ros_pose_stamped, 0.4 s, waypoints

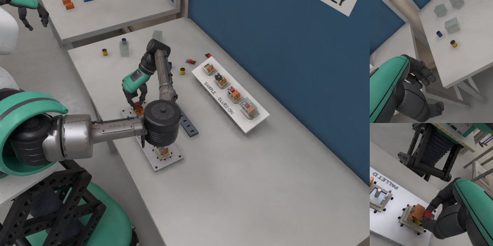R 411 -123 72, -2 0 -100, -94 34 2, 2, tips 16 34 124, 16 58 125, 7 45 63, -11 43 56, -22 41 51. L 377 412 185, 1 0 -100, -97 26 -1, 39, tips 15 -20 124, 21 -74 125, 4 -74 125, -12 -75 122, -28 -77 109. Base. Camera -35 -720 846, 49 40 -77, 65 -76 2
right_pose: {position: {x: 0.4113, y: -0.1231, z: 0.0719}, orientation: {x: 0.573, y: -0.820, z: -0.006, w: 0.006}}
right_gripper: {position: 0.0024}
right_thumb: {thumb_x: 0.0158, thumb_y: 0.0341, thumb_z: 0.1239}
right_index: {index_x: 0.0161, index_y: 0.0579, index_z: 0.1252}
right_middle: {middle_x: 0.0065, middle_y: 0.0450, middle_z: 0.0629}
right_ring: {ring_x: -0.0105, ring_y: 0.0428, ring_z: 0.0559}
right_little: {little_x: -0.0219, little_y: 0.0414, little_z: 0.0509}
left_pose: {position: {x: 0.3766, y: 0.4122, z: 0.1854}, orientation: {x: -0.608, y: 0.794, z: -0.002, w: 0.003}}
left_gripper: {position: 0.0394}
left_thumb: {thumb_x: 0.0150, thumb_y: -0.0196, thumb_z: 0.1244}
left_index: {index_x: 0.0210, index_y: -0.0739, index_z: 0.1254}
left_middle: {middle_x: 0.0041, middle_y: -0.0742, middle_z: 0.1253}
left_ring: {ring_x: -0.0124, ring_y: -0.0751, ring_z: 0.1217}
left_little: {little_x: -0.0275, little_y: -0.0769, little_z: 0.1092}
base: {forward: 0.0000, left: 0.0000, turn_left: 0.000}

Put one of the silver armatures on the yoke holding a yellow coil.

right_pose: {position: {x: 0.4116, y: -0.1225, z: 0.0653}, orientation: {x: 0.573, y: -0.820, z: -0.006, w: 0.005}}
right_gripper: {position: 0.0000}
right_thumb: {thumb_x: 0.0173, thumb_y: 0.0471, thumb_z: 0.1199}
right_index: {index_x: 0.0182, index_y: 0.0452, index_z: 0.1203}
right_middle: {middle_x: 0.0065, middle_y: 0.0450, middle_z: 0.0628}
right_ring: {ring_x: -0.0108, ring_y: 0.0431, ring_z: 0.0555}
right_little: {little_x: -0.0214, little_y: 0.0413, little_z: 0.0508}
left_pose: {position: {x: 0.3764, y: 0.4120, z: 0.1855}, orientation: {x: -0.608, y: 0.794, z: -0.002, w: 0.003}}
left_gripper: {position: 0.0397}
left_thumb: {thumb_x: 0.0152, thumb_y: -0.0193, thumb_z: 0.1245}
left_index: {index_x: 0.0209, index_y: -0.0738, index_z: 0.1255}
left_middle: {middle_x: 0.0041, middle_y: -0.0748, middle_z: 0.1253}
left_ring: {ring_x: -0.0124, ring_y: -0.0755, ring_z: 0.1216}
left_little: {little_x: -0.0273, little_y: -0.0772, little_z: 0.1091}
